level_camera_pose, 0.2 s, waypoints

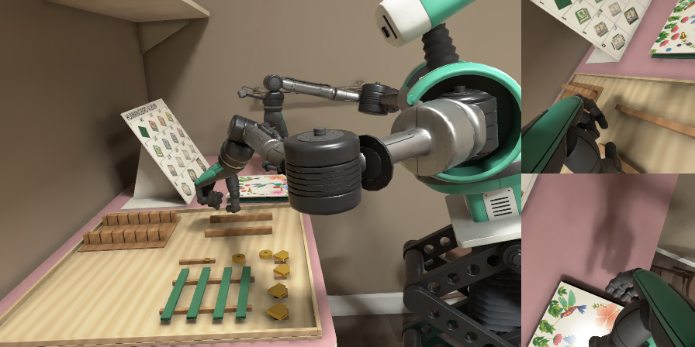R -4 297 1337, -23 77 -59, 23 64 74, 70, tips 15 4 124, 21 89 125, 4 89 125, -13 90 122, -27 90 109. L -108 334 929, 0 100 1, 78 1 -63, 11, tips 17 -28 106, 18 -66 108, 6 -43 74, -10 -40 66, -21 -39 60. Base. Camera 385, -2 26 97, 100 7 0
R499574584477577441523564574070t500500500i500500500m500500500r500500500l500500500 L473584482500600501578501437011t500500500i500500500m500500500r500500500l500500500 B500500500

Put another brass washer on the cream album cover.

Rl500501500 L471584470500600500587500451011i500500499
